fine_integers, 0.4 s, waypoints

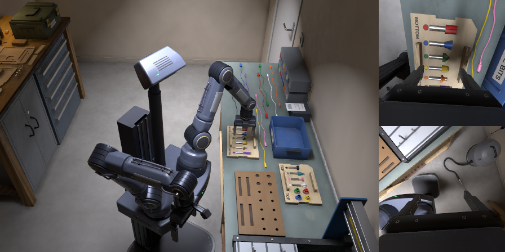R 312 -318 358, 0 0 -100, 0 -100 0, 110. L 180 523 77, 0 0 -100, 89 45 0, 90. Base. Camera 685 -892 1426, -39 64 -66, 85 52 0
31170,-31772,35774,-31411,5,25,11000,18029,52282,7746,-16483,-26723,-9,9007,0,0,0

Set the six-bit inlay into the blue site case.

31186,-31783,35768,-31408,5,14,11000,17997,52220,4073,-16486,-26722,-8,9007,-3,4,-2
